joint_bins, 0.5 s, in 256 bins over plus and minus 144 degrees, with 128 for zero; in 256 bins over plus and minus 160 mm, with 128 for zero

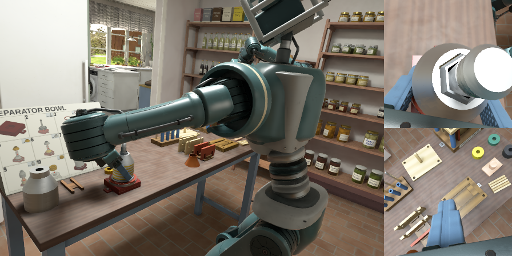R joints 133 75 -99 131 -96 103 79, 388 -344 366, 50 -28 -82, -49 -87 0, 0. L joints 57 65 -75 95 -69 70 -84, 411 261 55, -14 -56 -82, -97 23 1, 69. Torso joints 350. Base. Camera -256 727 470, 61 -74 -28, -75 -65 10

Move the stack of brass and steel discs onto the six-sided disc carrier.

128 128 128 128 128 128 128 8 128 128 128 127 128 128 128 194 128 128 128 128
